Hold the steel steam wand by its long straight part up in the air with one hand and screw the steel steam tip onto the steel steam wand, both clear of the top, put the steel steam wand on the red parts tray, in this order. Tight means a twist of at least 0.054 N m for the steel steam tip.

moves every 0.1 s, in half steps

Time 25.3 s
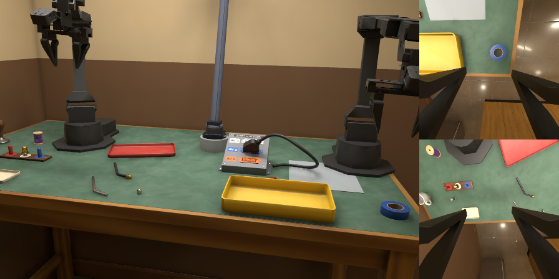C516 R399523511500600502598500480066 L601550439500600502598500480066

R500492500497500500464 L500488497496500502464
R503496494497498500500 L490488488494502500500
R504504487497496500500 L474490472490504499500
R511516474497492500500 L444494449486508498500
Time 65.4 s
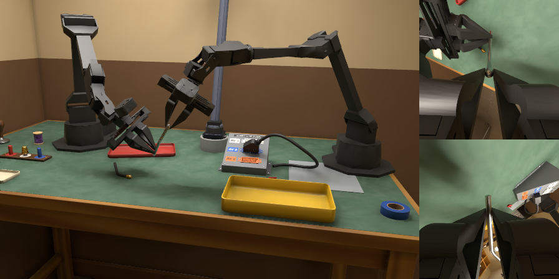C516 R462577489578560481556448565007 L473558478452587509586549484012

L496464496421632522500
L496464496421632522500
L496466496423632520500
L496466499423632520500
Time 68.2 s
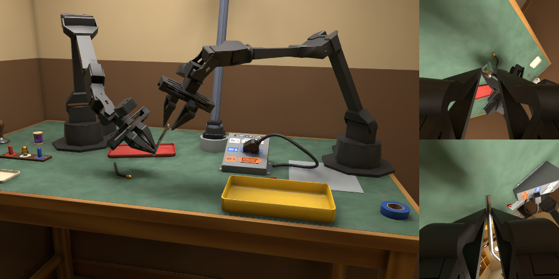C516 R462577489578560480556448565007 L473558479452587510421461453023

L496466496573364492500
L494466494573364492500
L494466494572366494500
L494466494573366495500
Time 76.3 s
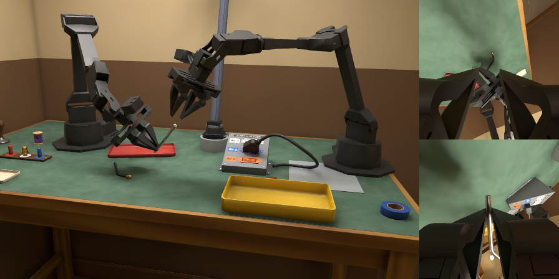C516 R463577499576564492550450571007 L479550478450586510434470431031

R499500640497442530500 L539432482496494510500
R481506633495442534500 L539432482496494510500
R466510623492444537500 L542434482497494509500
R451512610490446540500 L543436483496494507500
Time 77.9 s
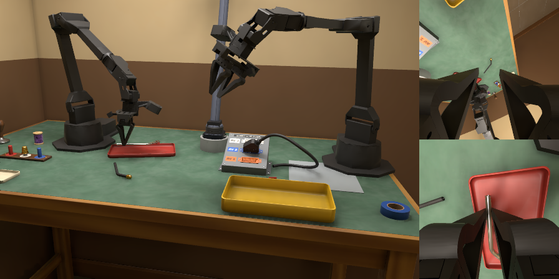C516 R431588538497600496495504600007 L503535472447585502443467425031

R499512499
hold
hold
R501506499
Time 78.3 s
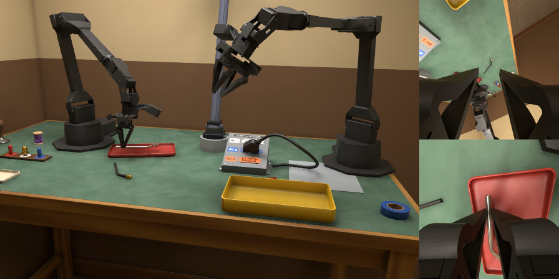C516 R430590537497600495494504600007 L504535472447585502443467425031

R503514497
R503524497
R500528497
R500526497
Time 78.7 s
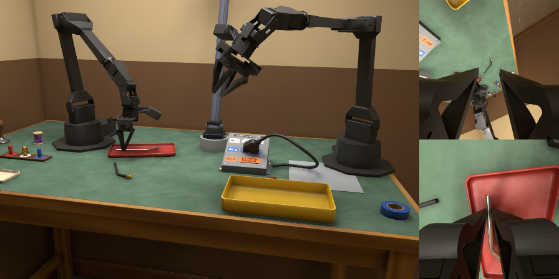C516 R431593537497600495493505600007 L504535472447585502443467425031

R500520497
hold
hold
hold
R498500496
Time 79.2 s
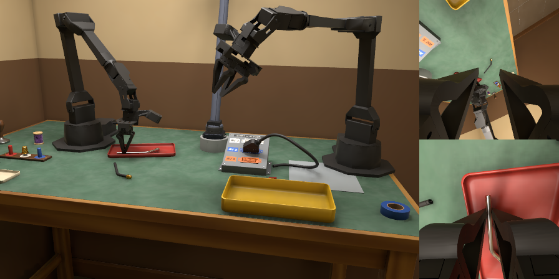C516 R431595537497600495493505600007 L504535472447585502443467425031

R498498496500502500510
hold
hold
R500498500
R503496500
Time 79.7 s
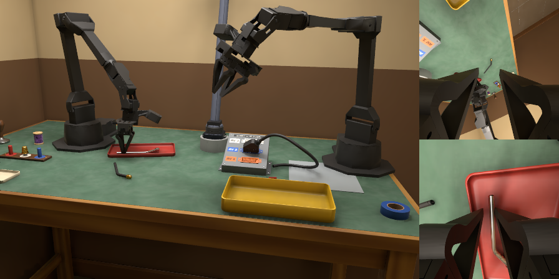C516 R431595537497600495494505600017 L504535472447585502443467425031

R508482497499500499500
R517462494497500497514
R525426491497498494500
R532392492
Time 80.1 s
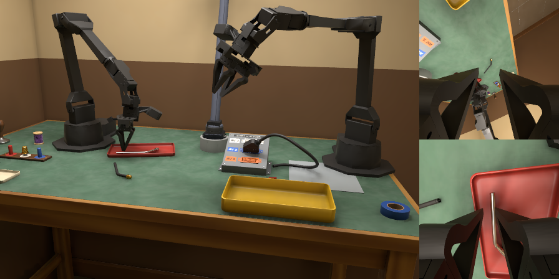C516 R431590536496600495494505600017 L504535472447585502443467425031

R524370498
R516366504
R507380507
R502402507
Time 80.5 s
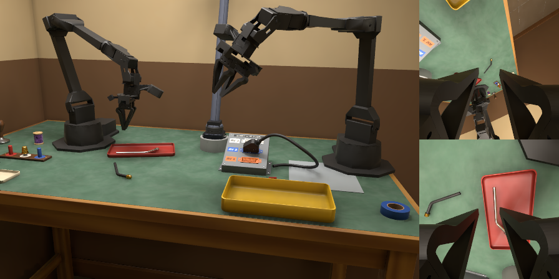C516 R432572537497600495494505600031 L504535472447585502443467425031

R502434504
hold
hold
hold
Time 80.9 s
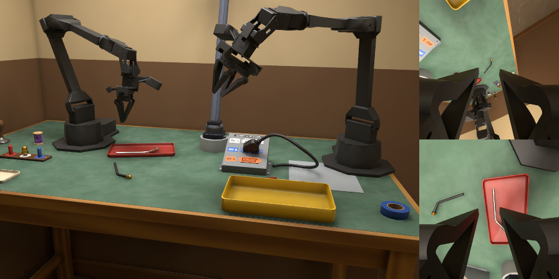C516 R431568538496600495494504600031 L504535472447585502443467425031

hold
hold
hold
hold
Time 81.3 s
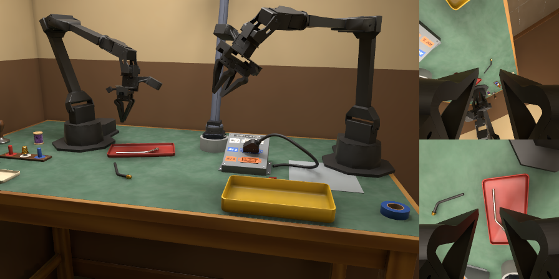C516 R431568538496600495494504600031 L504535472447585502443467425031

hold
hold
hold
hold
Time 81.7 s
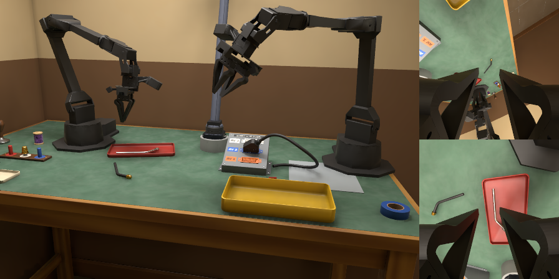C516 R431568538496600495494504600031 L504535472447585502443467425031

done
